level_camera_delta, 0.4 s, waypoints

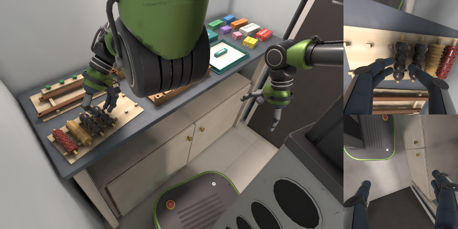R 348 545 492, -11 98 18, -50 -21 84, 126, tips 0 -75 146, 12 74 147, -12 74 147. L -207 499 440, -10 99 -12, -65 -16 -75, 30, tips 0 24 146, 12 -23 147, -12 -23 147. Base. Camera 1350, 4 76 65, 100 -5 0

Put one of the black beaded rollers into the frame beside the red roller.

R500500500500500500500i500500500m500500500 L500520500500501501499t500499500i500500500m500500500 B500500500
